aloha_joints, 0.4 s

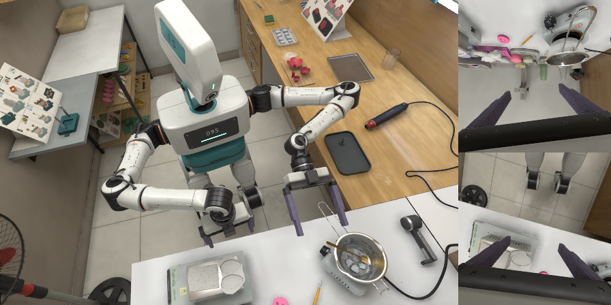R joints 110 17 -93 79 -72 97 -118, 490 -61 161, 0 0 -100, 0 100 0, 128. L joints 106 60 -96 128 32 -61 88, 590 192 248, 94 -14 -31, 9 98 -16, 128. Torso joints 202. Base. Camera 781 -63 990, -59 10 -80, 32 94 -12
[1.844, 1.046, -1.680, 2.235, 0.562, -1.069, 1.539, 1.00, 1.916, 0.305, -1.615, 1.379, -1.259, 1.691, -2.056, 1.00, 0.202, 0.000, 0.000, 0.000]

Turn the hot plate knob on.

[1.811, 0.996, -1.690, 2.247, 0.505, -1.151, 1.617, 0.90, 1.914, 0.306, -1.616, 1.380, -1.259, 1.690, -2.057, 1.00, 0.203, 0.000, 0.000, 0.000]
